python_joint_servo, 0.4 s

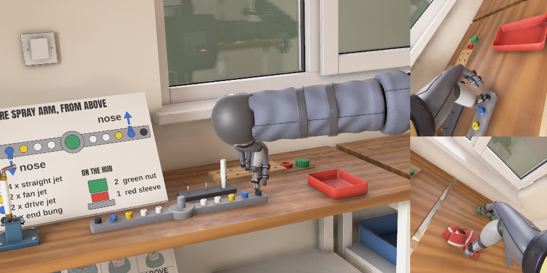R joints 87 40 -62 108 -119 98 -121, 557 -156 1052, 0 0 -100, 100 0 0, 96, tips 15 -12 123, 21 106 124, 4 106 125, -13 107 122, -28 104 102. L joints 73 79 -84 95 98 -44 -21, 529 411 843, 0 1 -100, -86 52 0, 20, tips 15 -30 125, 24 -65 126, 6 -65 125, -10 -40 66, -21 -39 60. Torso joints 619. Base. Camera -806 761 1314, 96 -16 -24, -18 -98 -6
right.servo_j([1.515, 0.700, -1.090, 1.887, -2.069, 1.710, -2.120])
right.gripper.move(0.096)
right.move_thumb(0.015, -0.012, 0.123)
right.move_index(0.021, 0.106, 0.124)
right.move_middle(0.004, 0.106, 0.125)
right.move_ring(-0.013, 0.107, 0.122)
right.move_little(-0.028, 0.104, 0.102)
left.servo_j([1.272, 1.374, -1.471, 1.657, 1.710, -0.769, -0.363])
left.gripper.move(0.020)
left.move_thumb(0.015, -0.030, 0.125)
left.move_index(0.024, -0.065, 0.126)
left.move_middle(0.006, -0.065, 0.125)
left.move_ring(-0.010, -0.040, 0.066)
left.move_little(-0.021, -0.039, 0.060)
torso.move(0.619)
base.move(0.000, 0.000, 0.000)

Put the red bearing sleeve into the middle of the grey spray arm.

right.servo_j([1.516, 0.697, -1.091, 1.882, -2.069, 1.710, -2.121])
left.servo_j([1.282, 1.379, -1.453, 1.663, 1.715, -0.792, -0.360])
left.gripper.move(0.023)
left.move_thumb(0.015, -0.028, 0.124)
left.move_ring(-0.010, -0.040, 0.065)
base.move(0.000, 0.000, 0.001)
